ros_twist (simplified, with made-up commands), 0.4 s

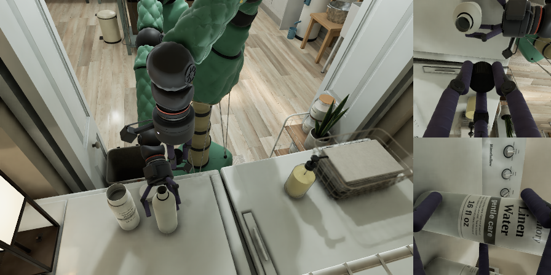R 716 336 89, 59 76 -27, -25 49 83, 102. L 668 338 302, 0 -1 -100, -18 -98 0, 30. Camera 930 556 754, -59 -31 -75, -53 85 6

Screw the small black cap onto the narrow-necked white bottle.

right_twist: {linear: {x: 0.020, y: 0.025, z: -0.009}, angular: {x: 0.00, y: 0.01, z: -0.01}}
right_gripper: {position: 0.062}
left_twist: {linear: {x: 0.002, y: 0.001, z: -0.010}, angular: {x: -0.01, y: -0.03, z: 0.00}}
left_gripper: {position: 0.000}
